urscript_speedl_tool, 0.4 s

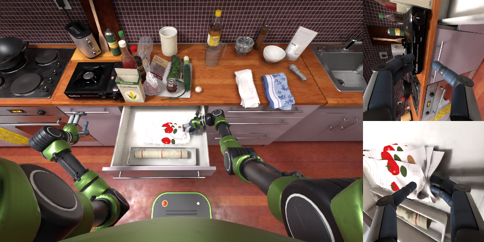R 40 923 454, -48 88 0, 88 48 0, 27, tips 0 -23 146, 12 21 147, -12 21 146. L -494 689 403, 0 41 91, 0 91 -41, 36, tips 0 27 145, 12 -26 146, -12 -27 147. Base. Head 0 60. Camera 1682, 0 87 50, 100 0 0

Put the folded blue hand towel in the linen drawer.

speedl(in_tool([-0.001, -0.024, -0.088, -0.39, 0.00, 0.00]), a=5) # right
rq_move(202) # right
set_thumb([0.000, 0.000, 0.000]) # right
set_index([0.000, 0.000, 0.000]) # right
set_middle([0.000, 0.000, 0.000]) # right
speedl(in_tool([0.000, 0.000, 0.000, 0.00, 0.00, 0.00]), a=5) # left
rq_move(182) # left
set_thumb([0.000, 0.000, 0.000]) # left
set_index([0.000, 0.000, 0.000]) # left
set_middle([0.000, 0.000, 0.000]) # left
set_base([0.000, 0.000, 0.000])
set_head([0.00, 0.00])
